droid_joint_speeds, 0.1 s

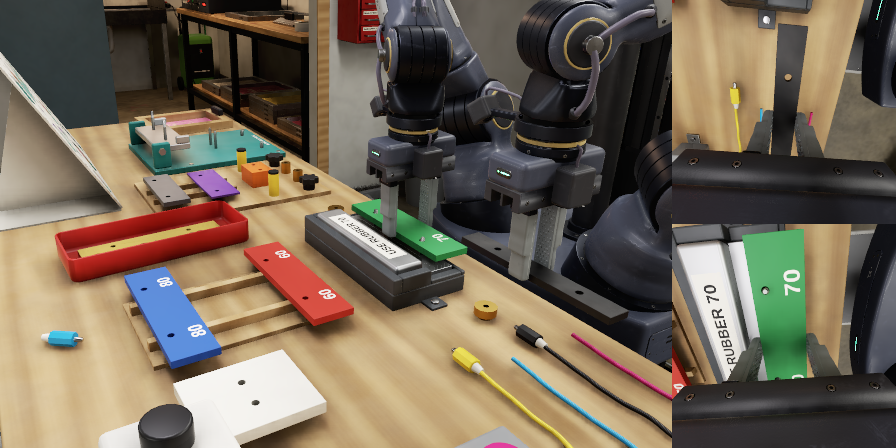R joints -14 29 33 114 -34 62 -24, 327 -13 915, 0 0 -100, -100 -2 0, 50. L joints -37 2 -27 119 -21 65 -69, 334 216 958, -1 0 -100, -100 -2 1, 25. Torso joints 446. Base. Camera 786 613 1243, -44 -80 -40, -88 48 1

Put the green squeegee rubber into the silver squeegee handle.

[0.01, 0.00, -0.01, 0.03, -0.02, -0.04, 0.00, 0.63, 0.00, 0.00, 0.00, 0.00, 0.00, 0.00, 0.00, 1.00, 0.000, 0.000, 0.000, 0.00]
